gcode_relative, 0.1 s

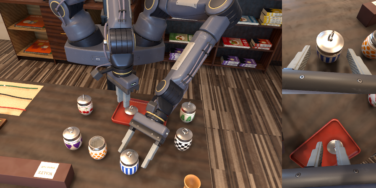R 469 38 876, 0 0 -100, -80 -60 0, 25. L 658 67 824, 64 -52 -56, -63 -77 0, 75. Camera 1036 54 1371, -77 6 -63, 6 100 3

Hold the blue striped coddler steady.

T1 G91 G1 X12.5 Y-9.3 Z4.4 A0.0 B0.0 C-2.2 S20.6
T2 G91 G1 X2.0 Y-2.3 Z-1.3
